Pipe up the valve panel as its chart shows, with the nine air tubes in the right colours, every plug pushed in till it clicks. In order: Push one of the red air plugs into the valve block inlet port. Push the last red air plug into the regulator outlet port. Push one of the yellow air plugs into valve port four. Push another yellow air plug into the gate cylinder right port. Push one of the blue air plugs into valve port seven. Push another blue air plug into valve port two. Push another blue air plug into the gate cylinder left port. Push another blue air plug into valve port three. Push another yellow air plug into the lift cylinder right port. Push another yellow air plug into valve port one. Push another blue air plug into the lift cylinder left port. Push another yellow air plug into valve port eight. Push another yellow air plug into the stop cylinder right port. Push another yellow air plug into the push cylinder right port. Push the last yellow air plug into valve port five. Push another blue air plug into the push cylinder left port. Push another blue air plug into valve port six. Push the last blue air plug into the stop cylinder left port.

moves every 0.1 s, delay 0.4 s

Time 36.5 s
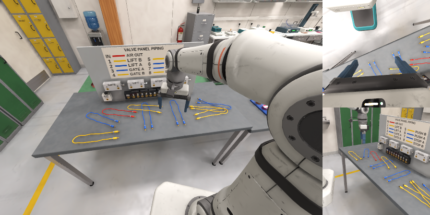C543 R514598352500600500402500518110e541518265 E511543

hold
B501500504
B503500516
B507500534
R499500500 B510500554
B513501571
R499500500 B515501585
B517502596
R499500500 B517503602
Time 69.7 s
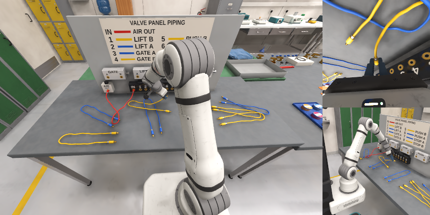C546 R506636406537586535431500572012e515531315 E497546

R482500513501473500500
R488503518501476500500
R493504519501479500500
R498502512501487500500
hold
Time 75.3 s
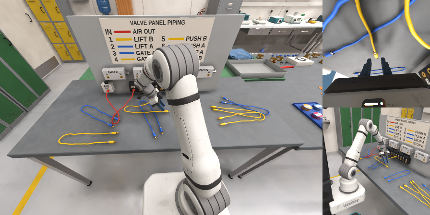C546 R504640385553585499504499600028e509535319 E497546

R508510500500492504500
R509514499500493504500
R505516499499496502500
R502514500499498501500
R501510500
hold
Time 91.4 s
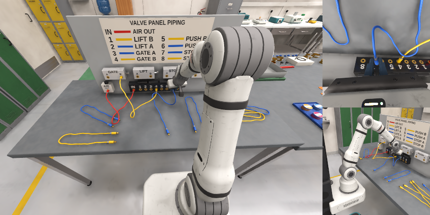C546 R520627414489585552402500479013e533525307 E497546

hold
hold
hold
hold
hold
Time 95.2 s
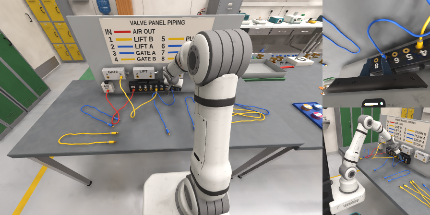C546 R525625415522584549409500541029e528526309 E497546

R517501477500528500500
R516501477500528500500
R515502477500529500500
R515503477500529500500
R515503477499528500500
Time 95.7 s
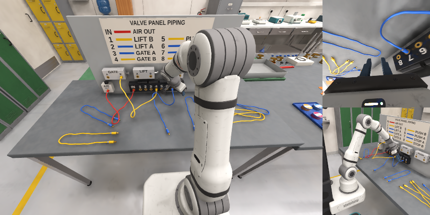C546 R535624402543585532441500581029e527525306 E497546

R515504477499528500500
R514505477500528500500
R513506477500528500500
R513506477500528500500
R512507478500528500500
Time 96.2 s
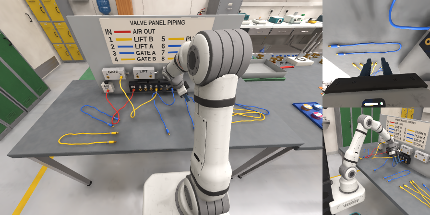C546 R543625390553585506490499599029e528526309 E497546

R512508478500528500500
R512509478500527500500
R512510477499527500500
R512510477500528501500
R512510477500528501500
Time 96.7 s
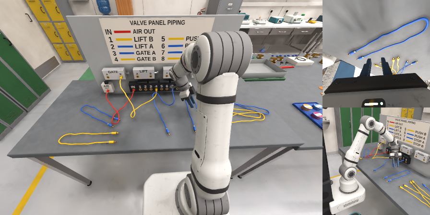C546 R550629378549585480540499591029e531528313 E497546

R512510477500528500500
R512512476500528500500
R513512476500527500500
R512511477500524500500
R510510481500519500500
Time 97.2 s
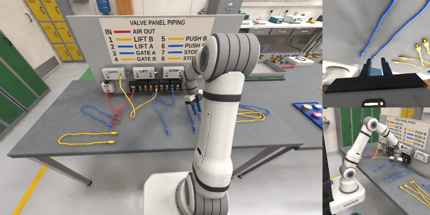C546 R557634366532585458580500560029e537529315 E497546

R506506489500511500500
hold
hold
hold
hold
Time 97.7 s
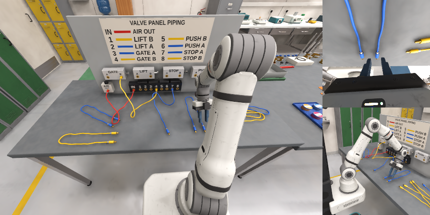C546 R563640354510585449598500518029e545529315 E497546

R501505495500499500503
R502510491499498500500
R502514492
R502516496500499500500
R501514498
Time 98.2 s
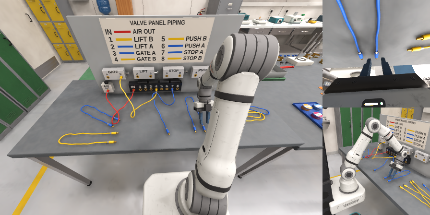C546 R564641353508585448599500515029e546529315 E497546

R500509499
R500504500
hold
hold
hold
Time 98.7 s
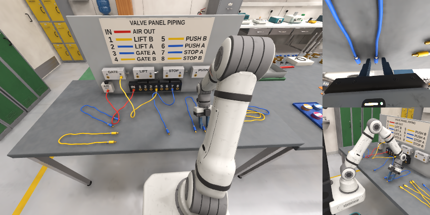C546 R565648350509585448598500517032e546531317 E497546

hold
R500500500500500500468
hold
hold
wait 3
R499493500500496500500
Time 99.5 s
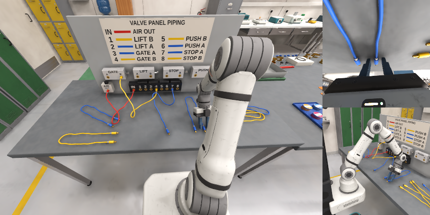C546 R565649351509585448598500517027e547531318 E497546

R498481502500491500500
R492471508500484500500
R483468518500477500500
R475469525500473500500
R472472527499472500500
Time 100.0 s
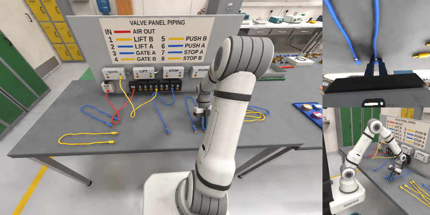C546 R565648350510585448598500519012e546531317 E497546

R472475526499473500500
R473479527500473500500
R473481527500472501500
R473482526500472501500
R473483526500472500500
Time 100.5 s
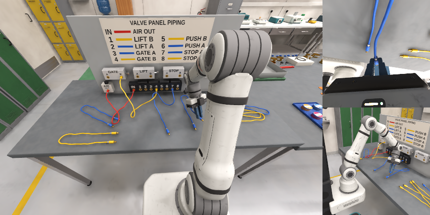C546 R557634359528585455585500553012e537526311 E497546

R473484527501472500500
R473485527500472500500
R473486527500472500500
R473487528500472500500
R472488528500472501500
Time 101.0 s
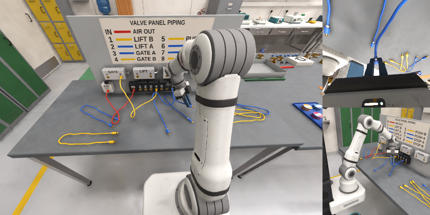C546 R540622374548585477544500590012e528526308 E497546

R472489528500472501500
R472490528501472500500
R471491529501472500500
R469493528500472501500
R467495527500472501500
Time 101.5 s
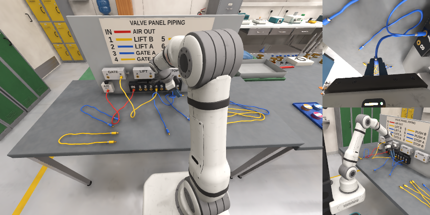C546 R527615387553585500499501600012e522526307 E497546

R465499525500472500500
R463505521501472500500
R462512516501472501500
R461518510500472501500
R461523503500472501500
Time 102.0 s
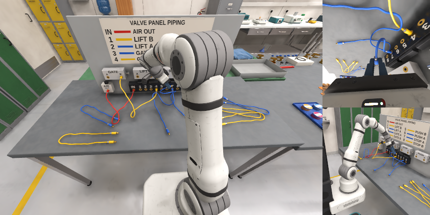C546 R509610403544585529445501584012e518526307 E497546

R461528498500472501500
R461531494500472501500
R463532495500474500500
R468531499500477500500
R477524505500481501500
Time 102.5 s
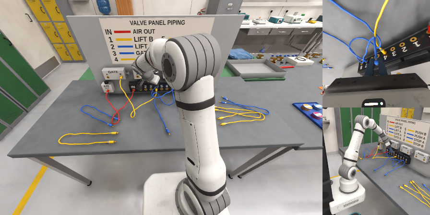C546 R489617410525585547411500546012e514528308 E497546

R487515513500486501500
R494507514500491501500
R498503508
R500500502500499500500
hold
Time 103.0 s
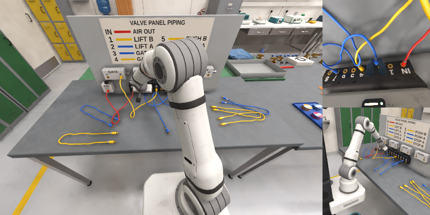C546 R471633410502585553400501503012e510531312 E497546

R501500500
hold
hold
hold
hold
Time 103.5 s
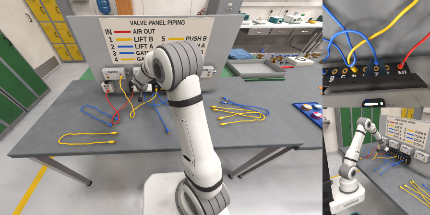C546 R470635414497585553400500494012e509533315 E497546

hold
R501499506500501500500
R502497513
R502498514
R500499511
R500500508
R500500508
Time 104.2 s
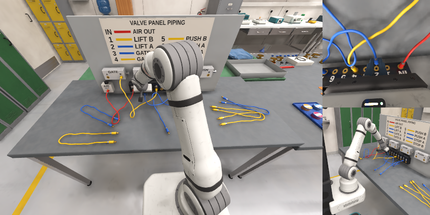C546 R470635414497585553400500495012e509533315 E497546

R500499509
R499499510
R499500511
R499500510
R499500510
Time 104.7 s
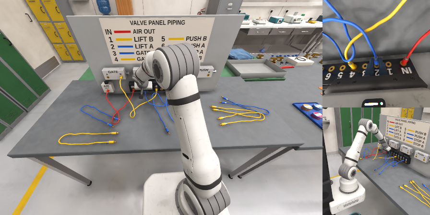C546 R470634420498585553400500495012e509535319 E497546

hold
R499500503
R499500501
R499500500
hold
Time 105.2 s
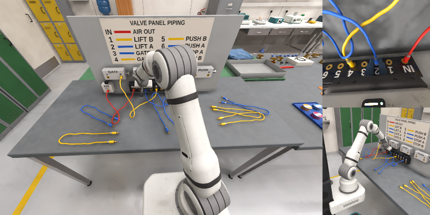C545 R470634424498585552400500496012e508537321 E497546

hold
R499500500501500500516
hold
hold
R500500500
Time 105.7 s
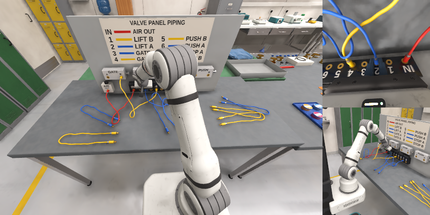C546 R470634423498585553400500495012e508537321 E497546

hold
hold
R501493496500503500500
R501482488500508500500
R497472479500515500500
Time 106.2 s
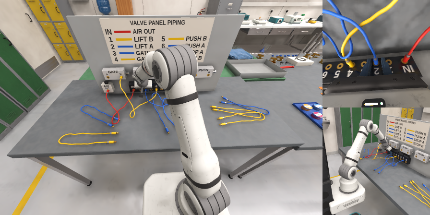C546 R470634423498584554400500495028e508537320 E497546

R491467472500521500500
R484468469500524500500
R480469468500525500500
R478472468499526500500
R477475468499527500500
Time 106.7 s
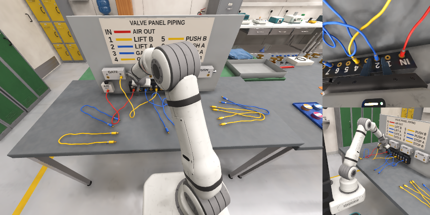C546 R469626417506584553401500511028e508534316 E497546

R475479469500527500500
R474482469500527500500
R473485470500526500500
R471490470499526500500
R470496470499527500500
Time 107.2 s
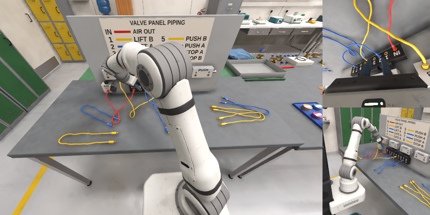C546 R459611400529585545416500555028e501532307 E497546

R469502471500527500500
R469509472500526500500
R469515472500526500500
R469522474499526500500
R470527476499526500500
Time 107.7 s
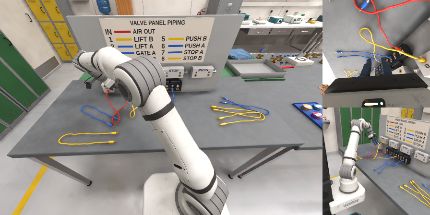C546 R445605386545585528448499585028e488539308 E497546

R472532478500526500500
R474537481500526500500
R479539489500524500500
R486539500500521500500
R495531509500517501500
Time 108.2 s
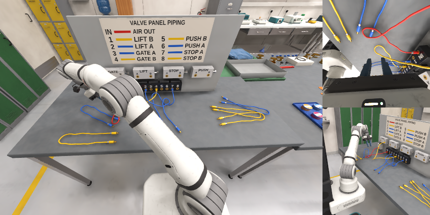C546 R429614371553585504493500600028e473555313 E497546

R503520514500512501500
R506510512500508501500
R503504506
hold
hold
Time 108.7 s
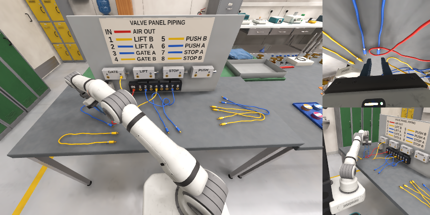C546 R420634368549585482536499593028e464573321 E497546

hold
hold
R496502502
R492506504
R489511504499500499500
R489514504
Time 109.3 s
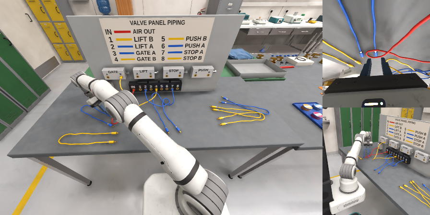C546 R421636371548585479540500592028e465576324 E497546

R491517503
R494517502
R497516501
R499514501
R500511500
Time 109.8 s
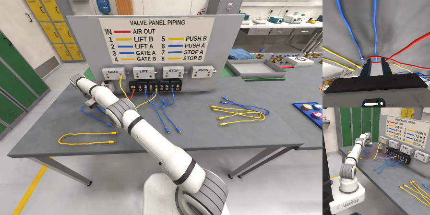C546 R417641372549585479540500592028e461588327 E497546

R500508500
hold
hold
hold
hold
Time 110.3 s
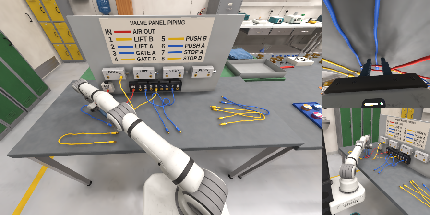C546 R415648373549585479540500592028e460595327 E497546

hold
R500500500500500500497
hold
R504500498
R512499495
R518499492
R519499490
R519500490
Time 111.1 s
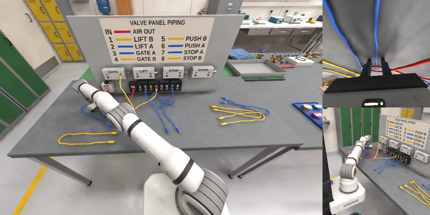C546 R415649373549585479540500592025e460595328 E497546

R520499490
R516499493501501500500
hold
R501500499500500500500
hold
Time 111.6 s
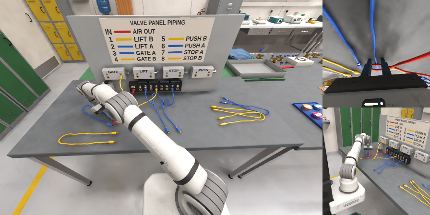C546 R424649369549585479540500592025e465576325 E497546

hold
hold
hold
R500500500500500500475
hold
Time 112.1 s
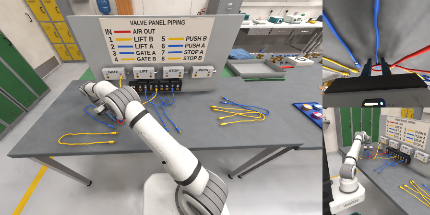C546 R428649367549585479541499591025e468570323 E497546

hold
hold
hold
hold
hold
hold
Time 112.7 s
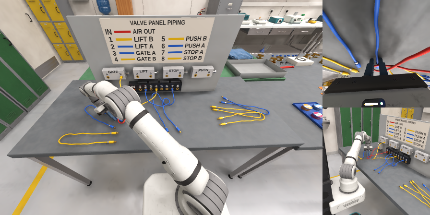C546 R427649367549585479540500591009e468570323 E497546

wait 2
R499499500
R496498501
R490498504500498502500
R484498506501495503500
R479498508502493505500
R476498509503492506500
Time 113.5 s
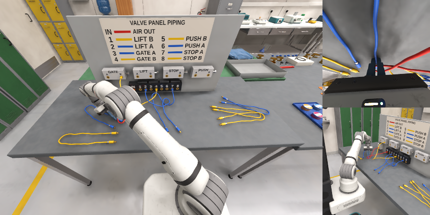C546 R427649367549585479540500591005e467571323 E497546

R475497510503491507500
R474498509502490508500
R477498508502491507500
R481499507501493505500
R486500505501496504500
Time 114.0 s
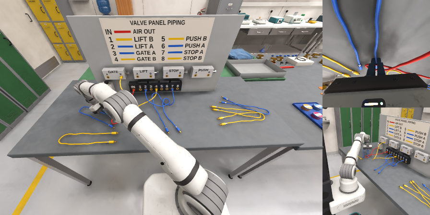C546 R418648371544588485532500595005e464576323 E497546

R491501504500498502500
R496499502500499501500
hold
hold
hold
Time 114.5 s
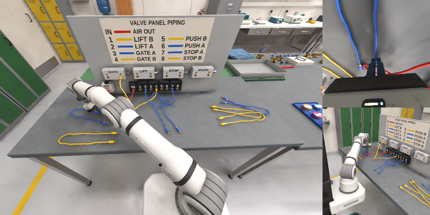C546 R408647374536593493519500598005e461583323 E497546

hold
hold
hold
R500500500500500500521
hold
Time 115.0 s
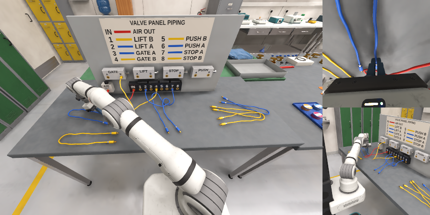C546 R406647375536593494518500598005e460585323 E497546

hold
hold
hold
hold
R504501499500500498500
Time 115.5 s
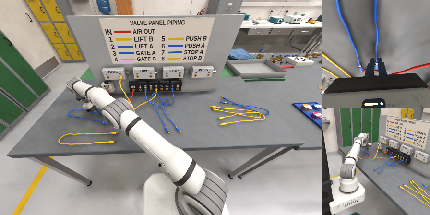C546 R406647375536593494518500598015e460585323 E497546

R511502498499499493500
R517504497498499488500
R518505496498500487500
R514503497499500490500
R507500498
R502500499
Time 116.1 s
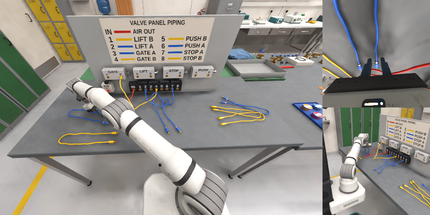C546 R408648375540592493517500599026e460585323 E497546

hold
hold
hold
R500499500500500500474
hold
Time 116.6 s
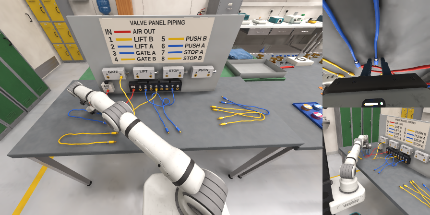C546 R414649374552585492517499599026e458589324 E497546

hold
hold
hold
hold
R495499501500494500500
R487498504499484499500
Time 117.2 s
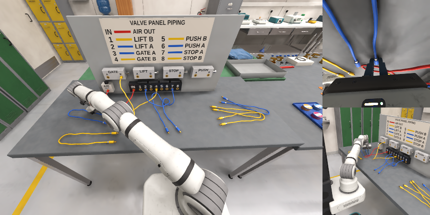C546 R414649374552585492517499599013e458589324 E497546

R482494506500476499500
R484490505500472500500
R489483503500471500500
R494482501500472500500
R498482501500472500500
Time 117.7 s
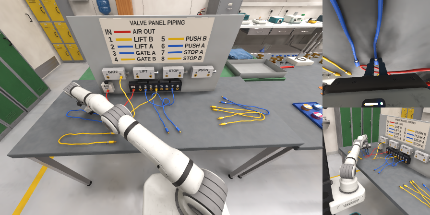C546 R411648375553585499502500600012e457592323 E497546

R500481501500471500500
R501481501500472501500
R500482502500472500500
R500482503500472500500
R499483505500472500500
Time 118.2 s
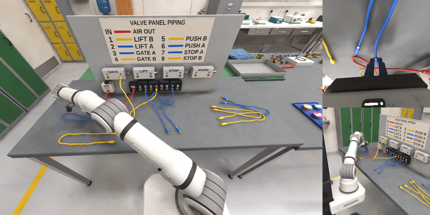C546 R407640376547585526452500587012e457578315 E497546

R500483507499472500500
R500483510499472500500
R500483511500472500500
R500482512500472500500
R501479515500474500500
